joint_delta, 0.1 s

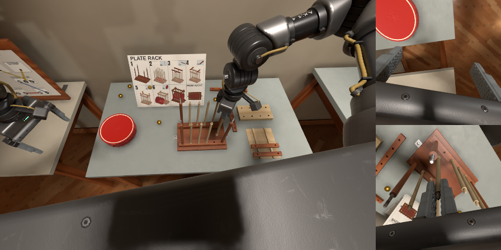R joints 100 32 -113 128 -71 -4 132, 411 -215 1061, 0 -1 -100, -79 61 0, 9. L joints 119 59 -122 129 -75 7 -143, 402 381 1132, 0 0 -100, -87 50 0, 110. Torso joints 895. Base. Head -11 61. Camera 115 -11 1572, 47 -9 -88, -18 -98 0

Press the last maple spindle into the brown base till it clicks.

R484486499520501479532491 L500499500500500500501500 B500500500
